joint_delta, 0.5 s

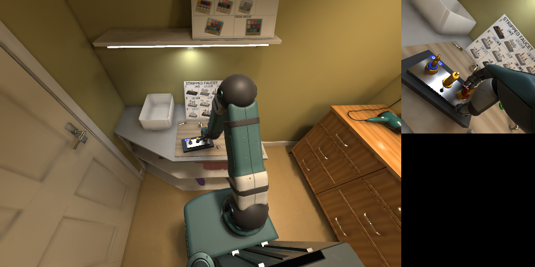R joints 0 37 127 -21 0, 541 14 70, 0 0 -100, 100 0 0, 50, tips 15 15 125, 24 80 126, 6 79 125. Torso joints 655. Base. Head -12 52. Camera 14 157 821, 61 -13 -78, -21 -98 0

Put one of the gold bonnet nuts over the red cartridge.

R500481505514500498t500501500i500499499m500499500 B500500500
